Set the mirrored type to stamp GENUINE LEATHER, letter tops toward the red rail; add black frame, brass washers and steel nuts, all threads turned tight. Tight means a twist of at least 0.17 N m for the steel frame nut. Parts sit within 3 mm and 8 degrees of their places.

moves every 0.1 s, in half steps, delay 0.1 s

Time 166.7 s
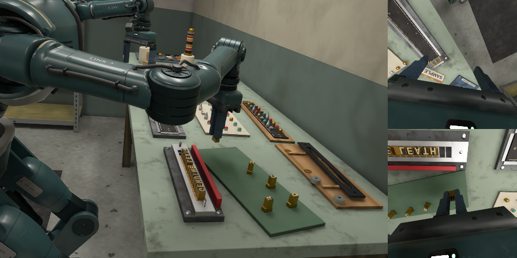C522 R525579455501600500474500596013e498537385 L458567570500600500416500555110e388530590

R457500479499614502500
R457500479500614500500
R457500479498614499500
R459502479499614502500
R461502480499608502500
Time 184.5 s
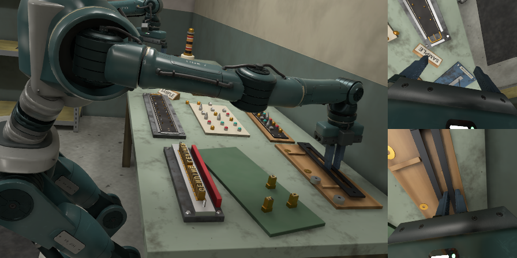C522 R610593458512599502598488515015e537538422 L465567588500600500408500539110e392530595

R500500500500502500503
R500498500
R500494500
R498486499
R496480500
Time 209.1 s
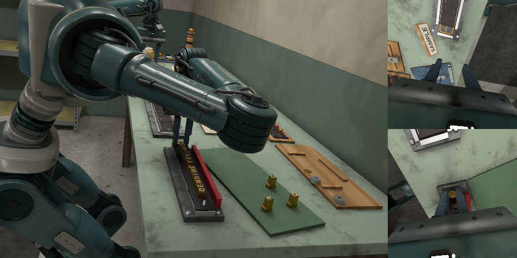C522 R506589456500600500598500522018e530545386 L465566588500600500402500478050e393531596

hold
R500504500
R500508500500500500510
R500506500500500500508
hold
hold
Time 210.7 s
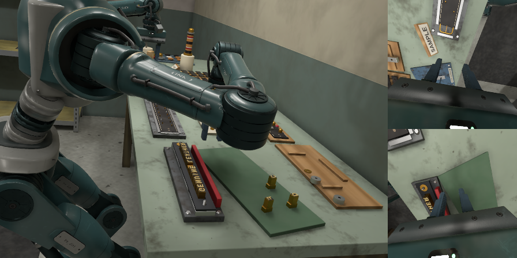C522 R532583454499600500598501521031e528541380 L465566588500600500402500478050e393531596

R632504492
R632502492
R630502493
R630504493
R630504493
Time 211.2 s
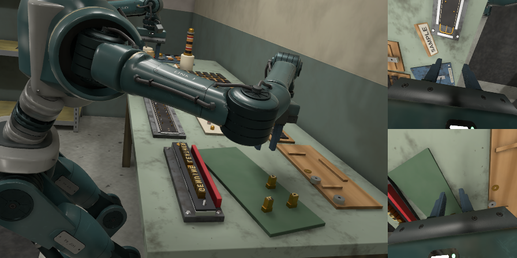C522 R567583452499600500598501521031e531540387 L465566588500600500402500478050e393531596

R621506494499500497500
R605508494
R574512497
R546514499
R523512502
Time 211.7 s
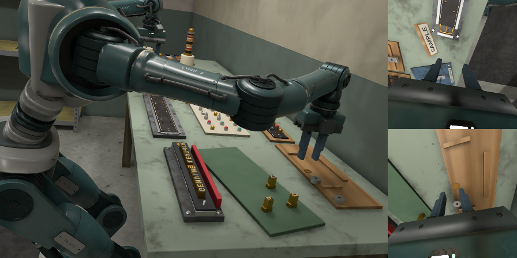C522 R591585450499600500598501521031e536539400 L465566588500600500402500478050e393531596

R507508503
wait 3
R500500500
hold
hold
R500502500
R500504500
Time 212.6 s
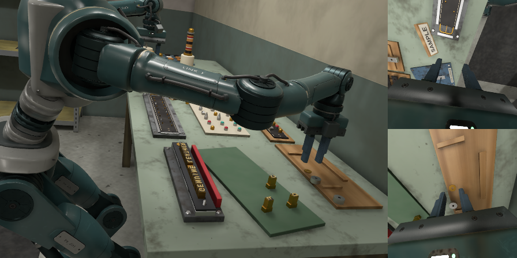C522 R591587451500600500598500521031e536540401 L465566588500600500402500478050e393531596

R499508502
R501514503
R501522503
R499528502
R498526499
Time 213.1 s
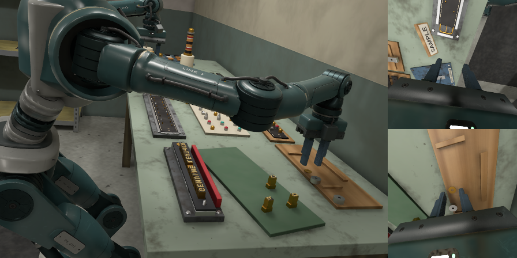C522 R592590451500600500598500521031e536541401 L465566588500600500402500478050e393531596

R500520500
R500512500
R500506500
R500502500
R500502500501500498480
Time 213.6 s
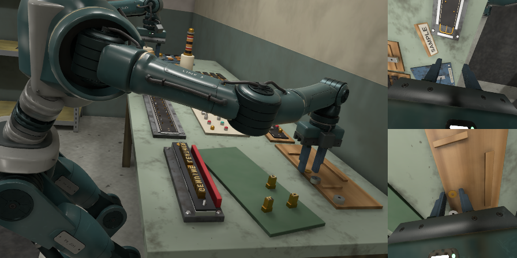C522 R592594451500600500598500521031e535543401 L465566588500600500402500478050e393531596

hold
hold
hold
hold
hold
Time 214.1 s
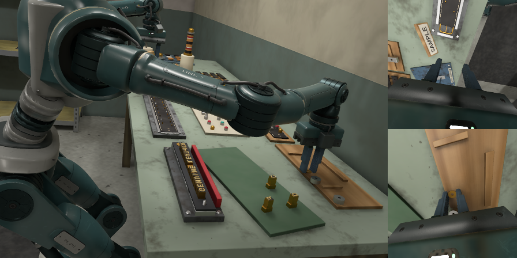C522 R592594451500600500598500521019e535543401 L465566588500600500402500478050e393531596

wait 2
R500492500
R499480497
R494462493
R484452485
R462456470
R440468451499500502500
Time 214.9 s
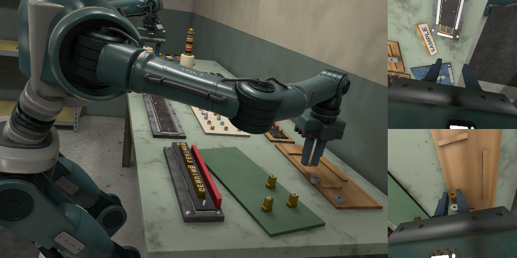C522 R589586449501600500598499521019e534540394 L465566588500600500402500478050e393531596

R421482434e463490402
R408494423
R401500418
R399500417
R399500417
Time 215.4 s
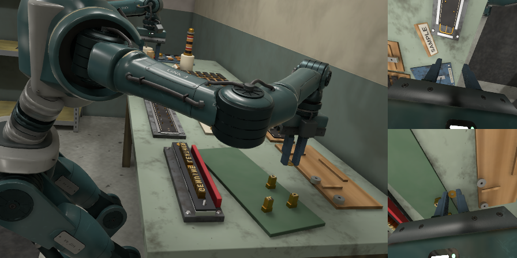C522 R567583430501600500598499521019e520538367 L465566588500600500402500478050e393531596

R400500416
R400500416
R399500417501500503500
R399500417
R403500419
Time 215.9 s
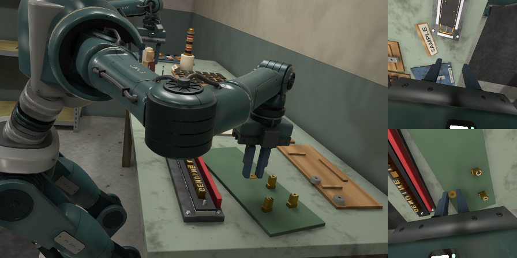C522 R540583408501600500598499521019e492531345 L465566588500600500402500478050e393531596

R411500426
R422500435e382474473
R447504455e415486486
R470506473
R485506488
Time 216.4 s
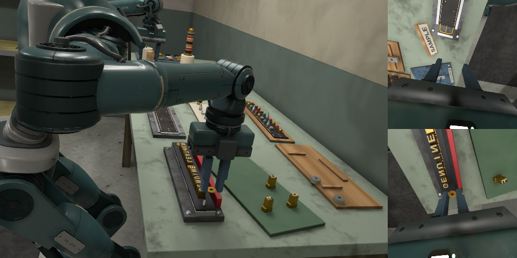C522 R521584391501600500598499521019e466525339 L465566588500600500402500478050e393530596

hold
hold
hold
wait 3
R501502498
R501506498
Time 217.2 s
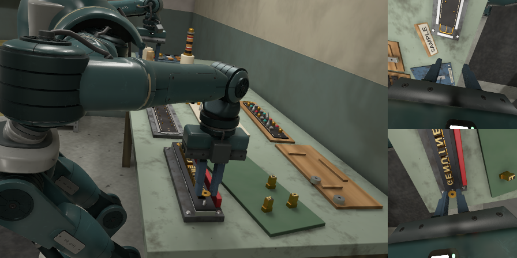C522 R520584390500600500598500521019e465524339 L465566588500600500402500478050e393531596

R501512498
R501516498
R501516498
R501516498
R500512500
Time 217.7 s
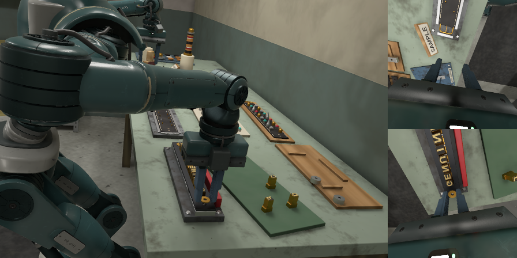C522 R520588390500600500598500521019e465524339 L465566588500600500402500478050e393530596

R500508500
hold
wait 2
R500502500
R500506500500500500510
R500506500500500500507
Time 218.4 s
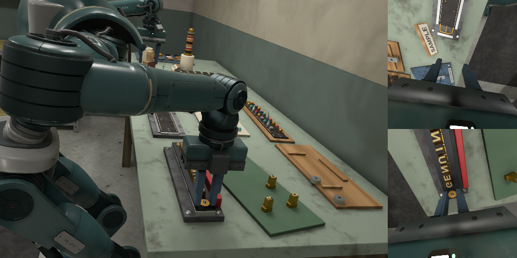C522 R520589390500600500598500521019e466524339 L465566588500600500402500478050e393531596

hold
hold
R500500500
R500492500
R502484501500502500500
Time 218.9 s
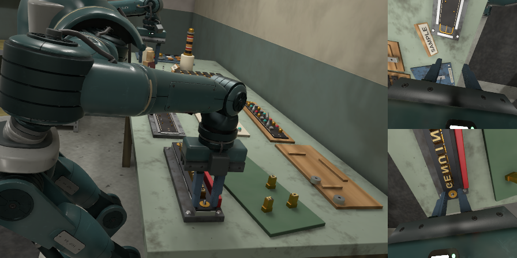C522 R520590390500600500598500521026e466524339 L465566588500600500402500478050e393531596

R513474510500512500500
R529470520500526500510
R554474536500548500500
R577484550500570500500
R595494563499586502500
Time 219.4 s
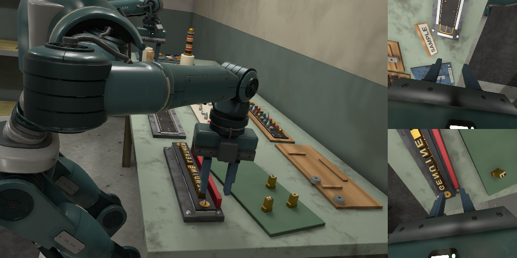C522 R528583396500600500600500494036e480527341 L465566588500600500402500478050e393531596

R606500570498596499500
R611504574498600499500
R609504573499600497500
R611504574499602497500e601524581
R610502571499600497500e589512585
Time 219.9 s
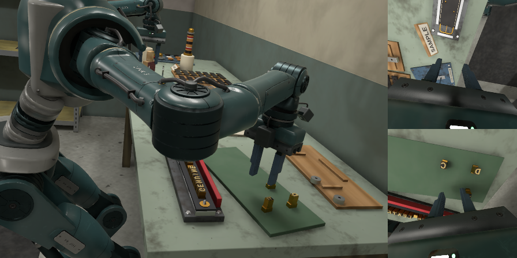C522 R556583415499600500559500419036e512537359 L465566588500600500402500478050e393530596

R611502572499600497500
R610504569499598497500
R602506564499592497500
R588508554499580497500
R563510538499558497500
